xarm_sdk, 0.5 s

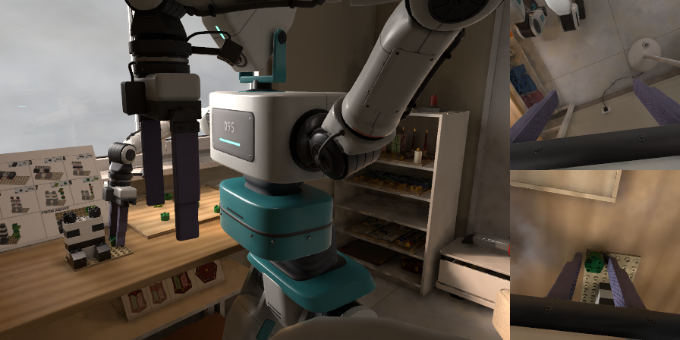R 337 -402 25, 14 3 -99, -24 97 0, 44. L 355 260 316, 0 0 -100, 0 100 0, 128. Base. Camera 475 699 467, -47 -85 -22, -87 49 0
right.set_servo_cartesian([337.3, -401.7, 25.1, -180.0, 8.1, -166.3])
right.set_gripper_position(294)
left.set_servo_cartesian([355.1, 259.8, 316.2, -180.0, 0.0, 180.0])
left.set_gripper_position(850)
base.move(0.0, 0.0, 0.0)

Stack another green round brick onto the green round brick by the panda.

right.set_servo_cartesian([328.2, -415.5, 50.8, -179.8, 7.7, -164.8])
left.set_servo_cartesian([355.2, 259.7, 316.2, -180.0, 0.0, 180.0])
